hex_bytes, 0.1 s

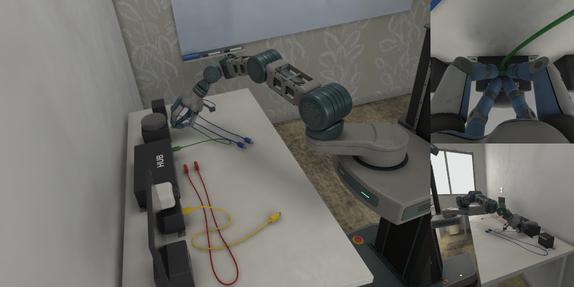R -264 717 1209, -71 69 -14, -36 -52 -78, 14, tips 0 -21 155, 21 0 155, 0 12 158, -12 0 158. Base. Camera 778, -8 57 82, 99 13 0

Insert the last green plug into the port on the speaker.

80281481380D818808FFF800800800800800800800800800800800800800800800
